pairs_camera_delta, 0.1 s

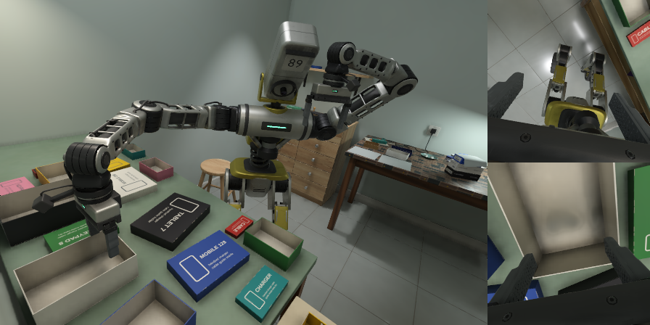R -328 181 544, -11 90 41, -78 -34 53, 87. L 259 -127 763, -11 90 41, -99 -7 -13, 110. Base. Camera 526, 11 -90 -41

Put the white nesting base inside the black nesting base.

R: position x=-1 y=+3 z=+1 rotation rx=+0.0 ry=+0.0 rz=+0.1 | L: position x=+0 y=+0 z=+0
